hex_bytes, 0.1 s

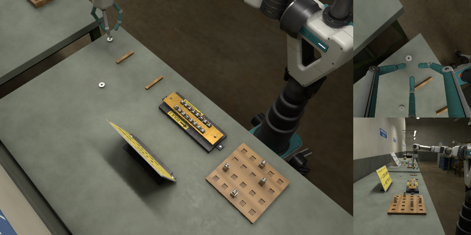R -282 1013 1049, 1 100 -1, 92 -1 -39, 40, tips 0 -26 200, 23 13 199, -23 13 199. Base. Camera 1090, 0 85 52, 100 0 0

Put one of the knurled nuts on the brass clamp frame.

80D7ED857800800800C5D800800800800800800800800800800800800
